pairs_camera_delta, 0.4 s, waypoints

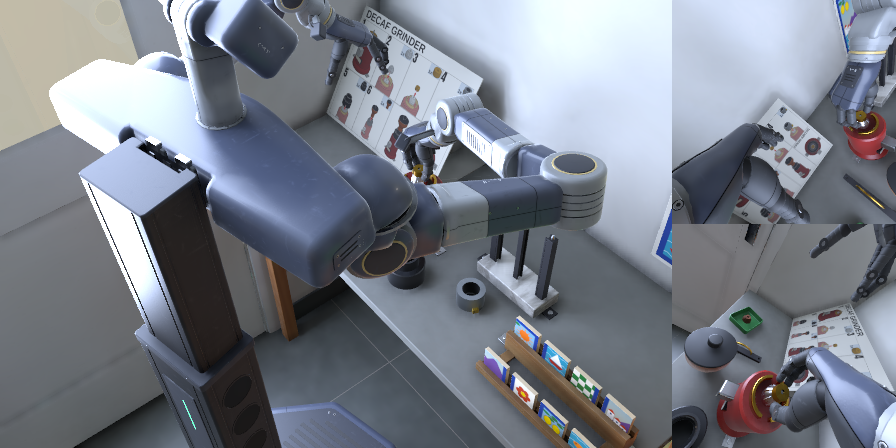R 171 -112 1514, 9 70 71, -45 -61 65, 30, tips 15 25 124, 23 69 125, 6 70 125, -10 40 64, -22 39 58. L 42 -311 1526, 8 69 72, -96 24 -12, 96, tips 15 12 123, 21 -106 124, 4 -106 125, -13 -107 122, -28 -104 102. Base. Camera 1981, -8 -69 -72

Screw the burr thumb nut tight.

R: position x=+0 y=+0 z=+1 rotation rx=-3.0 ry=-27.1 rz=-27.8 grip=+1 thumb thumb_x=+0 thumb_y=+0 thumb_z=+0 index index_x=+0 index_y=+0 index_z=+0 middle middle_x=+0 middle_y=+0 middle_z=+0 ring ring_x=+0 ring_y=+0 ring_z=+2 little little_x=+0 little_y=+0 little_z=+1 | L: position x=+0 y=+0 z=+0 | base forward=+0 left=+0 turn_left=+0.0
